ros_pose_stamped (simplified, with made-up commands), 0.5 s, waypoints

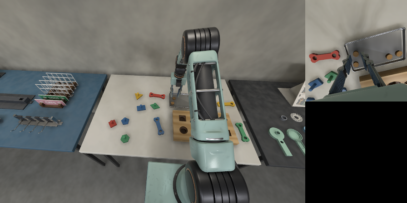R 612 18 59, 0 -1 -100, 1 -100 1, 36. Base. Camera -5 140 750, 61 4 -79, 7 -100 0
pose: {position: {x: 0.6115, y: 0.0177, z: 0.0589}, orientation: {x: 1.000, y: 0.003, z: -0.002, w: 0.003}}
gripper: {position: 0.0359}
base: {forward: 0.0000, left: 0.0000, turn_left: 0.000}

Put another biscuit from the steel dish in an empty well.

pose: {position: {x: 0.6116, y: 0.0190, z: 0.0368}, orientation: {x: 1.000, y: 0.003, z: 0.002, w: 0.002}}
gripper: {position: 0.0329}
